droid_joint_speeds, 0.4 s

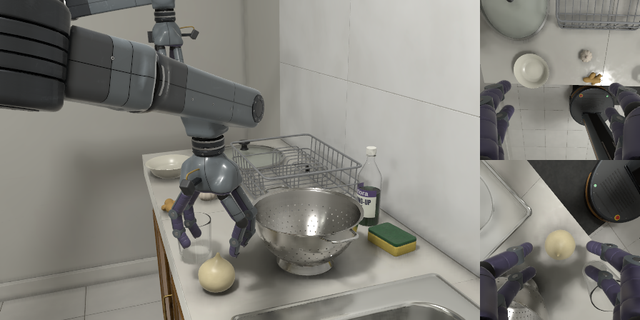R joints 90 43 -108 90 -90 72 87, 588 -131 109, 0 0 -100, -77 64 0, 84, tips 22 -52 176, 22 51 176, -22 51 176, -22 -51 176. L joints 97 72 -90 84 -89 98 -79, 602 441 326, 0 0 -100, 0 -100 0, 151, tips 22 88 176, 22 -88 176, -22 -88 176, -22 88 176. Torso joints 743. Camera 425 -915 535, 26 91 -32, 96 -28 -3

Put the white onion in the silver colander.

[-0.03, -0.01, -0.01, -0.02, -0.02, -0.03, 0.00, 0.45, 0.000, 0.000, 0.000, 0.000, 0.000, 0.000, 0.000, 0.000, 0.000, 0.000, 0.000, 0.000, 0.00, 0.00, 0.00, 0.00, 0.00, 0.00, 0.00, 0.00, 0.000, 0.000, 0.000, 0.000, 0.000, 0.000, 0.000, 0.000, 0.000, 0.000, 0.000, 0.000, 0.000]
